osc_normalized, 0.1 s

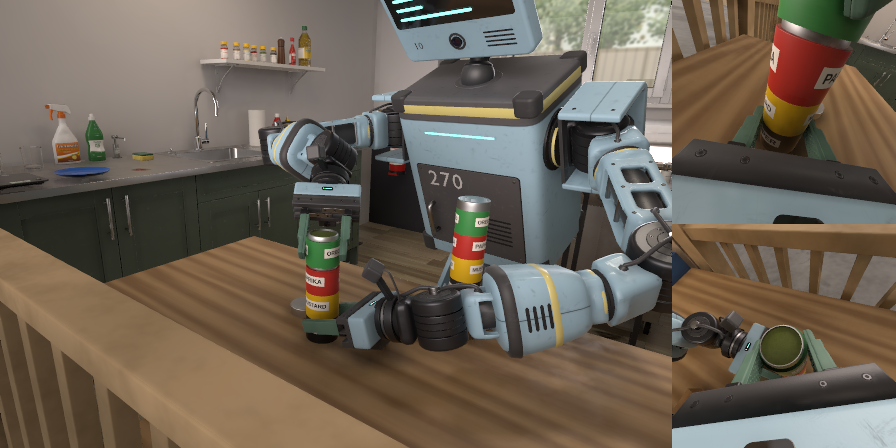R 581 43 1004, 57 54 -61, 69 -72 1, 53. L 576 36 882, 23 -93 -29, -97 -24 1, 53. Base. Camera 1002 526 1236, -65 -70 -28, -74 68 2

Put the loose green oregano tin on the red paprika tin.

[0.000, 0.000, 0.000, 0.000, 0.000, 0.000, -0.45, 0.000, 0.000, 0.000, 0.000, 0.000, 0.000, 0.25, 0.000, 0.000, 0.000]
